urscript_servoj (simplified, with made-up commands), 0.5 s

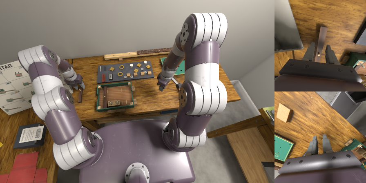R joints 6 23 22 117 -1 18 -51, 372 -222 110, 0 0 -100, -71 70 0, 20. L joints 19 61 1 86 1 33 160, 502 343 31, -1 -1 -100, -1 -100 1, 38. Torso joints 794. Base. Camera 8 -8 782, 47 -7 -88, -14 -99 0
right: servoj([0.1062, 0.3940, 0.3923, 2.0507, -0.0109, 0.3058, -0.8864])
right: rq_move(202)
left: servoj([0.3392, 1.0692, 0.0178, 1.4962, 0.0103, 0.5682, 2.7862])
left: rq_move(152)
set_torso([0.794])
set_base([0.000, 0.000, 0.0000])

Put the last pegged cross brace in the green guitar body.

left: servoj([0.3384, 1.0956, 0.0261, 1.4795, 0.0112, 0.5478, 2.7866])
